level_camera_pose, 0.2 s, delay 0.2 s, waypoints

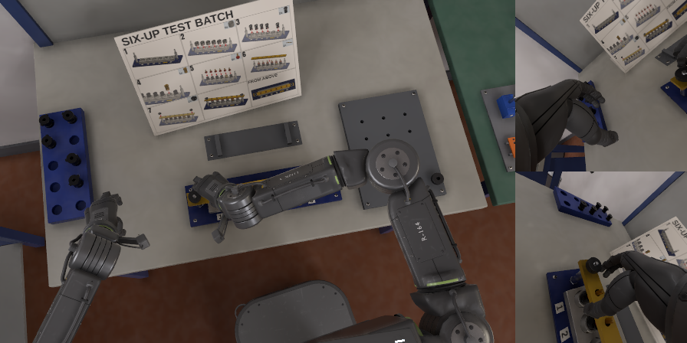R -113 1072 216, 0 100 1, -77 0 64, 59, tips 12 6 104, 19 79 105, 6 75 105, -8 34 55, -18 32 50. L -303 986 155, 0 100 0, 30 0 -95, 52, tips 12 -7 104, 20 -71 105, 5 -72 105, -9 -34 55, -18 -33 50. Base. Camera 1170, 0 97 25, 100 0 0
R472768304500600501423500564059t500500500i500500500m500500500r500500500l500500500 L424746289500600500530500405052t500500500i500500500m500500500r500500500l500500500 B500500500

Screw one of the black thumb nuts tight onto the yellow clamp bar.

R470768295500600500423500564052t501500500i500487500m500498500l501500499 B500500501
